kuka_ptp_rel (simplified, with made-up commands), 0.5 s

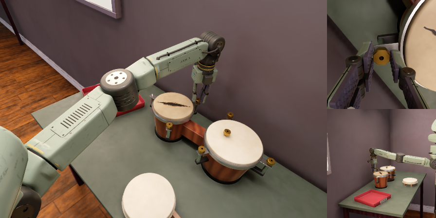R joints 20 99 84 33 -90 -101 107, 790 -413 176, 0 0 -100, -34 94 0, 24. Torso joints 618. Base. Camera 121 -303 697, 74 4 -68, 12 -99 7

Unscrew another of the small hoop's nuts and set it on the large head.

PTP_REL {A1 0.25, A2 -0.17, A3 -0.78, A4 -0.49, A5 0.80, A6 -0.14, A7 -63.31}
GRIP(17.9)
